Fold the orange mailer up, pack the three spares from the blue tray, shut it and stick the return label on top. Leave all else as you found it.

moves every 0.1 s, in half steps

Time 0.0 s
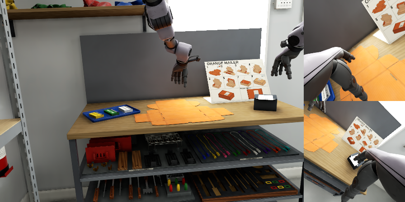C513 R654545542500600500490500599096t515488623i526605624m505606625r484606622l460602603e672461445 L544561606500600500510500401096t515512623i526395624m505394625r484394622l460398603e511475516

hold
Lt507496501i500497499m500499500
Lt537474501i501491496m500491499r500496499
Lt558443487i503475486m500478495r499486495l499495497
Lt551418467i504468477m500461483r497472485l498490493
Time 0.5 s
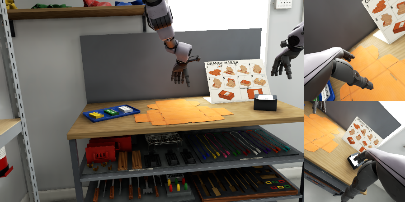C513 R654545542500600500490500599096t515488623i526605624m505606625r484606622l460602603e672461445 L544561606500600500510500401089t551490624i527386621m505384624r483389620l460397603e511475516

Lt512411453i504470475m500464479r497469480l496483486
Lt486437463i502484485l496483484
Li501493492m500490491r499488489l498490489
Li500497496
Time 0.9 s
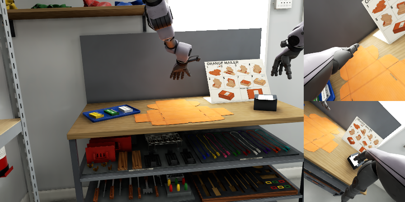C513 R654545542500600500490500599096t515488623i526605624m505606625r484606622l460602603e672461445 L544561606500600500510500401033t564401577i530359600m505348603r480358600l456379587e511475516

Lt492495498i500497497l500500499
Rt507504501i500503499m500501500 Ll500500499
Rt537527501i501509496m500509499r500504499 Ll500500499
Rt558557487i503525486m500522495r499514495l499505497 Li500499499l499497496
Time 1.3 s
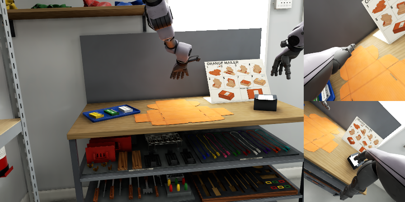C513 R654545542500600500490500599096t526494625i526608623m505609625r484607622l460602603e672461445 L544561606500600500510500401029t556397575i530358599m505346602r480356598l457382590e511475516

Rt551582467i504532477m500539482r497528485l498510493 Li500499499
Rt512589453i504530475m500536479r497531480l496517486 Li500499498
Rt486563463i502516485l496517484
Ri501507492m500510491r499512489l498510489
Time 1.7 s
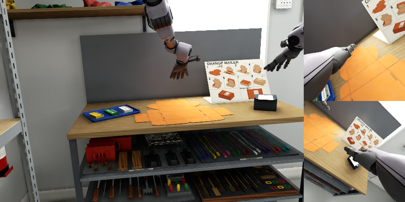C513 R654545542500600500490500599039t571591580i530640601m505650605r480640603l457618590e672461445 L544561606500600500510500401029t556396575i530358599m505346602r480355598l456380589e511475516

Rt489510495i500503496 Li500500499
Rt492505498i500503497l500500499 Li500500499
Rl500500499 L496500502
Rl500500499 L482504508506498500500i500499499
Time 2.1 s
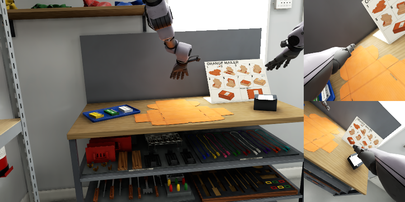C513 R654545542500600500490500599030t557603575i530642599m505654602r480644598l456619589e672461445 L544561606500600500510500401027t556396575i530361603m505346602r480355598l456380589e511475516

Ri500501499l499503496 L457510517514492500500i501496495
Ri500501499 L427516522523488499500
Ri500501498 L399516528533488500500
L373516526540488502500
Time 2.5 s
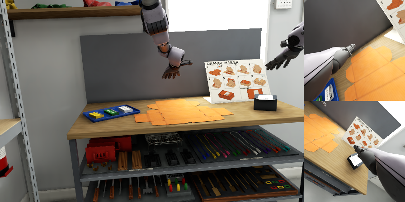C513 R654545542500600500490500599030t556604575i530643598m505654602r480644598l456619589e672461445 L532564610500599512516512402028t556396575i530360601m505346602r480355598l456380589e506481512

L355508517547492503500i500497496
Ri500500499 L339498502553498506500
Ri500500499 L337488478554506507500
L353474455553518508500
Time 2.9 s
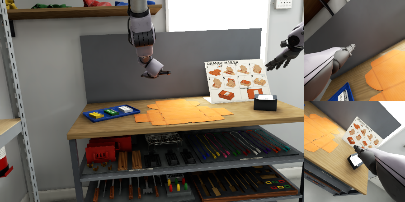C513 R654545542500600500490500599028t556604575i530639602m505654602r480644598l456620589e672461445 L497563613496587550518550415028t556396575i530360601m505346602r480355598l456380588e491494498

Ri500501499 L375460431550532511500
Ri501504495 L397450417541548514500
L427448412530560518500
L452456405515566519500
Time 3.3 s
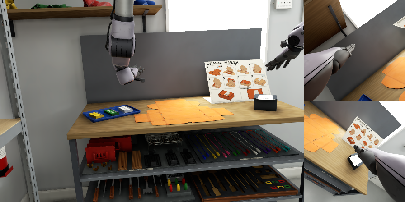C513 R654545541500600500490500599028t556604575i530640601m505654602r480644598l456620589e672461445 L475554598509568572487573433028t556396575i530360601m505346602r480355598l456380588e472501476

L461472389501570523500
L467490375487570523500
L469502372474564522500
L464508369465560525500
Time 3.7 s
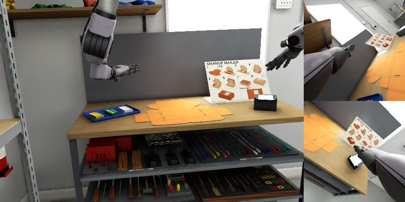C513 R654545542500600500490500599028t556604575i530640601m505654602r480644598l456620589e672461445 L468551572530576557444563446028t556396575i530360601m505346602r480355598l456380588e455498461

L458510372461552527500
L457508385461540524500
L459504401462532522500
L462502418468526519500
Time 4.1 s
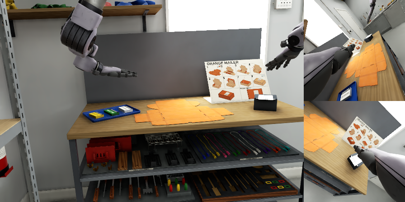C513 R654545542500600500490500599028t556604575i530640601m505654602r480644598l456620589e672461445 L460553546528593524419536454028t556396575i530360601m505346602r480355598l456380588e443492452

L470500441476518516500
L482500467486508509500
L494500489494502503500
L499500499
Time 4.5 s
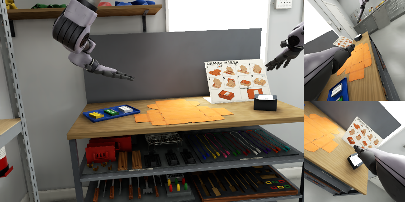C513 R654545542500600500490500599028t556604575i530640601m505654602r480644598l456620589e672461445 L455553537522597511413524457028t556396575i530360601m505346602r480355598l456380588e440489449

hold
hold
R472504504503486503500
R444508507507472504500
R429512508509468505500
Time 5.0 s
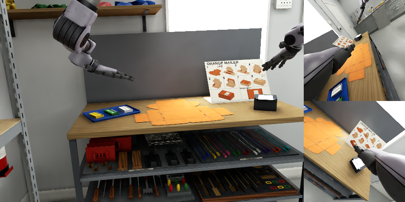C513 R648546543498600503480497598028t556604575i530640601m505654602r480644598l456620589e669466444 L455553537522597511413524457028t556396575i530360601m505346602r480355598l456380588e440490449

R431512509509468505500
R432510510509466505500
R431510509507466504500
R434510509507466504500
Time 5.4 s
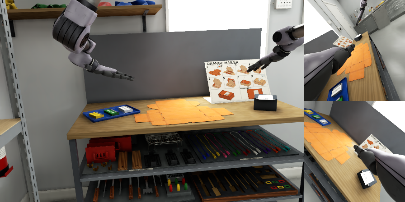C513 R633548545494600508457490590028t556604575i530640601m505654602r480644598l456620588e660477444 L455553537522597511413524457028t556396575i530360601m505346602r480355598l456380588e440490449

R434510509509466505500i500503496
R434510509509468505500
R434512509507468507500
R434512509507466507500
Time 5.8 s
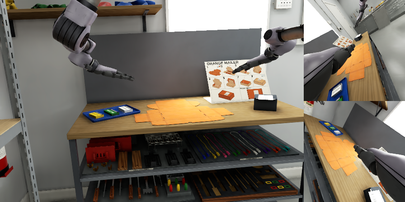C513 R618551547487599512437483576028t556604575i530640601m505654602r480644598l456620588e651486446 L455553537522597511413524457028t556396575i530360601m505346602r480355598l456380588e440490449

R434510509507466504500
R432510510507466504500
R435510510507470507500
R461506507504480504500
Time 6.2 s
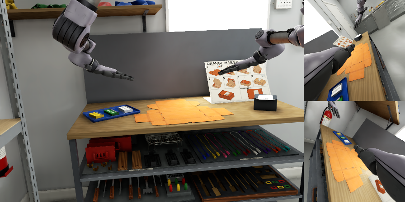C513 R603553549481597514421477557028t556604575i530640601m505654602r480644598l456620588e640494452 L455553537522597511413524457028t556396575i530360601m505346602r480355598l456380588e440490449

R486502500
hold
hold
B501500500
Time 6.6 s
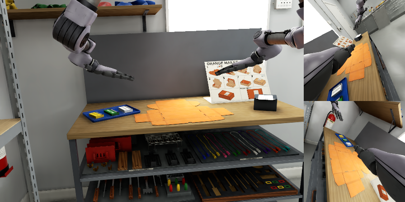C513 R601553549480597513419476554028t556604575i530640601m505654602r480644598l456620588e639495453 L455553537522597511413525457028t556396575i530360601m505346602r480355598l456380588e440490449

B508496500
B521489500
B535481500
B545476500
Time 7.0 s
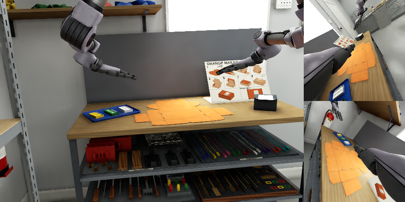C513 R606553560480597514420476554028t556604575i530640601m505654602r480644598l456620588e642495461 L459553548522597511413525457028t556396575i530360601m505346602r480355598l456380588e443489457

B547475500
B544477500
B537481500
B523488500
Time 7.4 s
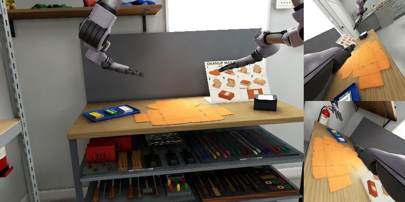C513 R613553579480597514420476554028t556604575i530640601m505654602r480644598l456620588e650495481 L467553567522597511413525457028t556396575i530360601m505346602r480355598l456380588e451490477

hold
hold
hold
hold
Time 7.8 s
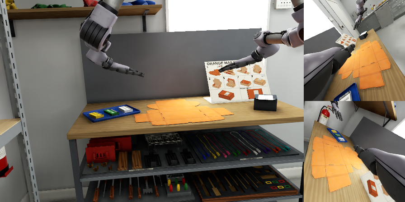C513 R613553579480597513420476554028t556604575i530640601m505654602r480644598l456620588e651495483 L467553567522597511413524457028t556396575i530360601m505346602r480355598l456380588e452490479

hold
hold
hold
hold
R500504500 L500504500
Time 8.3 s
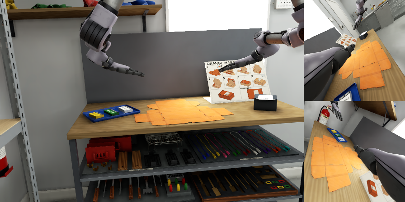C513 R613553579480597513420476554028t556604575i530640601m505654602r480644598l456620588e651495483 L467553567522597511413525457028t556396575i530360601m505346602r480355598l456380588e452489479

R500514500e500514500 L500514500e500514500
R500528500e500530500 L500528500e499530499
R500540500e500540500 L500540500e500540500
R500550500e497544500 L500550500e503546503
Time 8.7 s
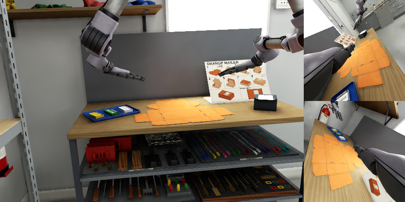C513 R613560579480597513420476554028t556604575i530640601m505654602r480644598l456620588e650500483 L467560567522597511413525457028t556396575i530360601m505346602r480355598l456380588e452495479

R500552500e496546502 L500552500e506546503
R500546500e497544500 L500546500e501544501
R500542500e500542500 L500542500e500542500
R500540500e500542500 L500540500e500542500
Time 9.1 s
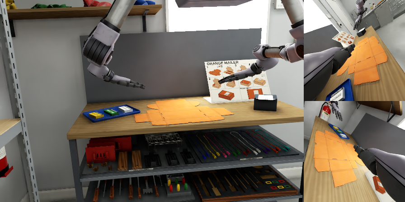C513 R613570579480597513420476554028t556604575i530640601m505654602r480644598l456620588e650510483 L467570567522597511413525457028t556396575i530360601m505346602r480355598l456380588e453505480

R500540500e500540500 L500540500e500540500
R500542500e500542500 L500542500e500542500
R500540500e500542500 L500540500e500542500
R500542500e500542500 L500540500e500542500
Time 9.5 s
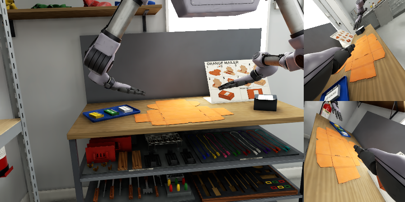C513 R613579579480597513420476554028t556604575i530640601m505654602r480644598l456620588e650519483 L467579567522597511413525457028t556396575i530360601m505346602r480355598l456380588e453513480

R500542500e500542500 L500542500e500542500
R500542500e500542500 L500542500e500542500
R500540500e501542499 L500542500e500542500
R500536500e504540498 L500536500e497540497
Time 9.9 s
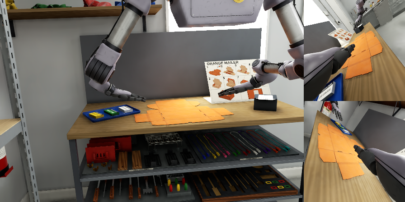C513 R613588579480597513420476554028t556604575i530640601m505654602r480644598l456620588e650528483 L467588567522597511413525457028t556396575i530360601m505346602r480355598l456380588e453522480

R500528500e507538498 L500526500e493536496
R500514500e506522497 L500514500e494520497
L500506500
R500500500
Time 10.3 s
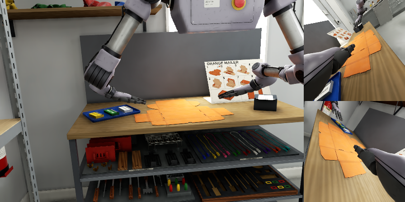C513 R613590579480597513420476554028t556604575i530640601m505654602r480644598l456620588e651533483 L467590567522597511413525457028t556396575i530360601m505346602r480355598l456380588e451527479

hold
hold
R500506500 L499506501
R499536504 L496534504
R496568510 L495566509
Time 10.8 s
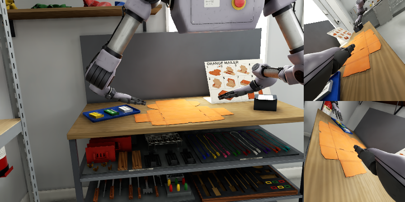C513 R613593579480597513420476554028t556604575i530640601m505654602r480644598l456620588e649534484 L467593567522597511413525457028t556396575i530360601m505346602r480355598l456380588e453528481

R495582511 L495582511
R495578511 L495580511
R497562506 L499562507499500501500
R499546501 L499546501
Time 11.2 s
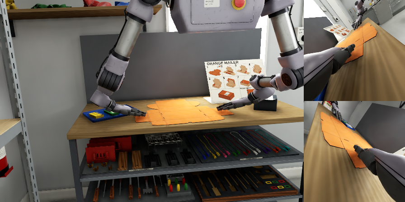C513 R612610582480597513420476554028t556604575i530640601m505654602r480644598l456620588e641538490 L466610570522597511413525457028t556396575i530360601m505346602r480355598l456380588e461533491

R500536500 L499536499
R500530500i500503496 L500530500
R500524497 L501524499i500499498m500504504r500500499
R501518496m500497503 Li500504504m500504504r500501501
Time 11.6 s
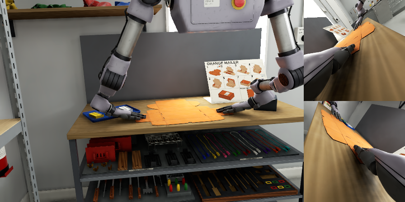C513 R612614582477596516420472554032t556604575i530645595m505657598r480646596l456620588e640538492 L466614570525596512413528458032t556396575i530355596m505343598r480354595l456380588e462533495

Ri500496504m500496504 L501512499496500507500i500501500m500504504r500502502
Ri500498501m500495505l500502497 L500512497i500504503l499498496
Ri499496503r500497503l499502496 Li500501500r500502503
R504512493i500498501m500497504 L501512493i499504503r500503503l499497496
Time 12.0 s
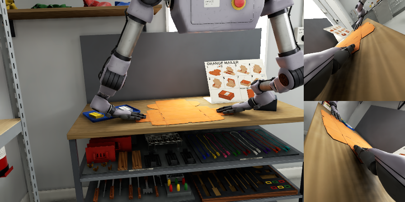C513 R612614582476596517421471554032t556604575i530645595m505656598r480646595l456621587e641538492 L466614570525596513413528459032t556396575i530355595m505344598r480354596l456380588e462533496

R509512470i499495503m500494507r500496504l499502496 L508510474i500502500r500503504l499497495
R515512446494502492500i500498500l499502495 L513510452495500509500i499505503m500504505l499498496
R521512426m500495506l500500499 L517512436i500503501m500504505r500503504l500500499
R520512420493500493500i500498500l500501499 L515510432i500501499r500503504
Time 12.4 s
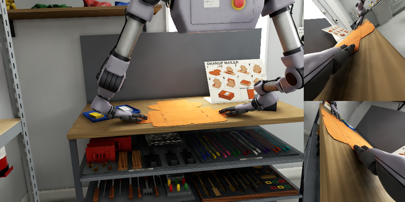C513 R614614573478596517421472555032t556604575i531645593m505657597r480647595l456622585e643536484 L468614563524596513414527458032t556396575i531356594m505343598r480353595l456379588e461533487

R519510424493500493500i500498502 L516510433495504506500i500502500m500506507r501505505l500501500
R519510424494500495500i500498503m500494508 L515510434i500502501l500498498
R518510423494500495500i500498504m500493509 L514510433i500502502m500507508
R519510422494500495500m500492510l500501499 L515510432496506507500i500501503r501505506l500498497
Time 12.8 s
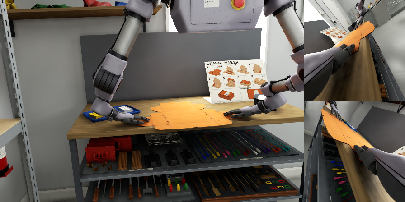C513 R617614560478596516422473556033t556604575i531645593m505657597r480647594l456623585e649531473 L471614551524596512413527459031t556396575i530356593m505343598r480354595l456378586e460532475

R519510424i499497505m500491511 L515508432i500502504r501505506l499498497
R520510423494500495500i499496505m500490511r501496506 L516508433m500508509
R519510422m500490511r501495506 L516510433495504506500i500502504m500508509r501506506
R518510426i500497503m500490511r501494508 L515510437r501506507
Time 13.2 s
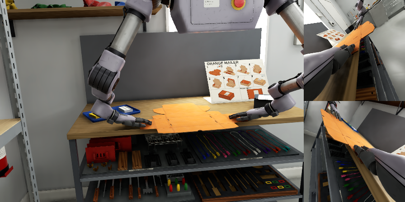C513 R620614547478596517423473558032t556604575i530645594m505656598r480646595l455624584e654525464 L474614540524596512412527460031t556396575i530356594m505344598r480354596l456379586e459529465

R514510447494498495500i499495506m500488513r501493508 L510510454i500503504m500508510l500499498
Ri499494507m500487513r501494507 Lm500509510r501506507
Rm500487514r501495506 L501510487496504507500i500503504m500510511r501507507
Ri499496505m500487513 Li500502503m500510511r501507507
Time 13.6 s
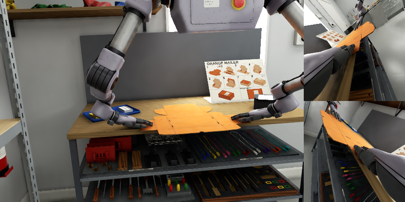C513 R621614544478596517423472558030t556604575i530643596m505655600r480645597l455624584e657522461 L475614537525596512412528461031t556396575i530356596m505345600r480355597l456380588e458528461

Ri499496505m500487513 Lm500511511r501507507
R505508486m500486513r501494506 L500506486i500503504m500511512
R505482486m500486513r501495505 L500484486i500504505
R500460486m500487513 L498462493m500511511r501506507
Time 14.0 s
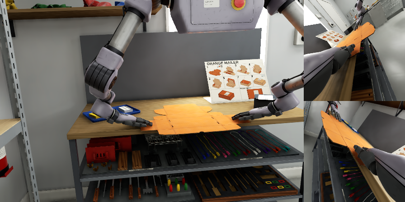C513 R621611543479596516423474557025t556604575i530640600m505648607r480641602l455624584e658521460 L475611536524596511412526461027t556396575i530359600m505350606r480360602l456380588e457527460

R464464485494496497500i500501500r500499501 L494460527497502503500i500500501r501505505
R423480494497494503500i500503497m500494505r500503497 L486468567501502499500i500498497m500502502r500496497
R401494500500494506500i500503496m500507494r500504496 L481474590501500496500m500493493r499494494
R397498496500494506500m500509492r500503496 L484478590503500494500i500498498m500491491r499494494
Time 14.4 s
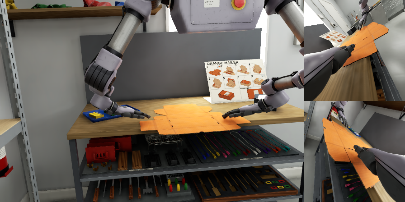C513 R605607541476596514421473555025t556604575i530642598m505645611r480644599l455624584e647524455 L472605550526596511412528461026t556396575i530358598m505352608r480357600l456380588e455528467

R399500490499494507500m500510491 L491486585503500494500r500499498
R399500493500494508500m500506493 L495494586501502496500r500501500
R399500493500494508500 L501506589501504499500i500500499r500500499
R402502493500494508500 L507516592501504499500i500499498r500497496
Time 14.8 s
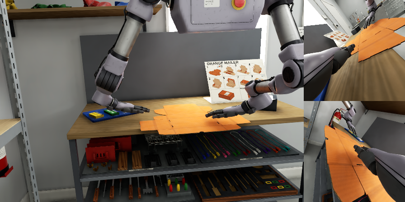C513 R584607539471595513420468551029t556604575i530643597m505653603r480644597l455624584e624530452 L472604569529595512412531463029t556396575i530357598m505347602r480360603l456380588e459532486

R418518494499496507500m500501499 L510520592500504500500
R438534496499496504500 L511520593500506500500i500499498
R469538498500498503500 L511518582
R492534500 L509518569500504500500i500498497
